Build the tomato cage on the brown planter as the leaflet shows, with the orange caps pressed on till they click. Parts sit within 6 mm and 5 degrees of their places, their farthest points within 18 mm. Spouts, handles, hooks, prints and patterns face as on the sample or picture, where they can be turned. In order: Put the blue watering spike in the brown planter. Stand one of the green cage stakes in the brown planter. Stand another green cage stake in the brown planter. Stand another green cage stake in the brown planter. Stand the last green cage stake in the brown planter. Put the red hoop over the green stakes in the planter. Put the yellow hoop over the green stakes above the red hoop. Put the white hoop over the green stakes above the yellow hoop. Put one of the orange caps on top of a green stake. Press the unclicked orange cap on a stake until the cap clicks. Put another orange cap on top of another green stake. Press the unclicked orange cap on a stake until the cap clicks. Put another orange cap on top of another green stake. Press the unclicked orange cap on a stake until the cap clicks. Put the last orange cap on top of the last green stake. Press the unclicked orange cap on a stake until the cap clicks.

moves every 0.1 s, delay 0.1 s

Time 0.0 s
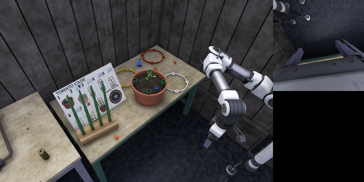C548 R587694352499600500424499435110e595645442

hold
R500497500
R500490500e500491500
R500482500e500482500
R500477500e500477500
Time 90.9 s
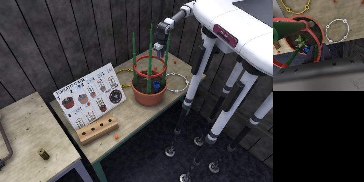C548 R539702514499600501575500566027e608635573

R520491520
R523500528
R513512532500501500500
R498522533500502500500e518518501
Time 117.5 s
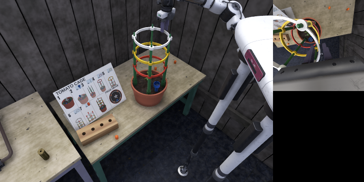C548 R540650515500600502574499567027e628614501

R500480500
R501471501
R503471504501500500515
R507485510501501501500
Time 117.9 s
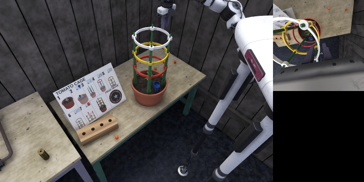C548 R541642515500600502574499567027e626611499

R513504518502502502500
R520524528503503504500
R525537534504503504500
R526545535504504504500
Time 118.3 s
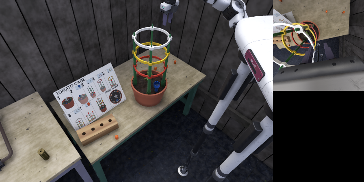C548 R546642522497600506576499565041e632611501

R523547534504504504500
R521549533505504504500
R519551532505504504500
R518552531505504503500e525527510
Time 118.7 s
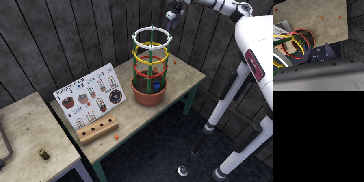C548 R556662537492599512579499561042e647619507

R518552531505504503500
R517552531505504503500
R517552531505504503500
R518552531505504503500
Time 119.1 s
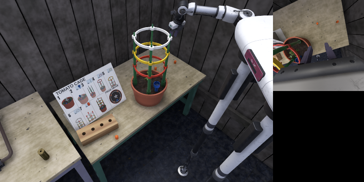C548 R564684550488597520583499556042e657630511

R518552531506504503500
R518552531506504503500
R517552530505504503500
R518552531505504503500
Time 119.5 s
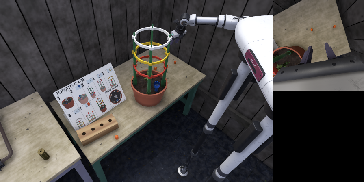C548 R571707563485595528586498552042e663642512

R517552531505504503500
R518552531506504503500
R518552531506504503500
R518552531506504503500
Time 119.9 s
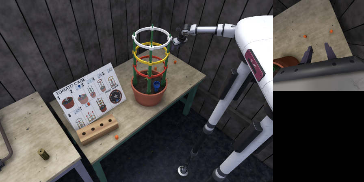C548 R579729575483592535588498547042e666654513

R518551531505504503500
R518552531505504503500
R518551531506504503500
R517547528506504503500
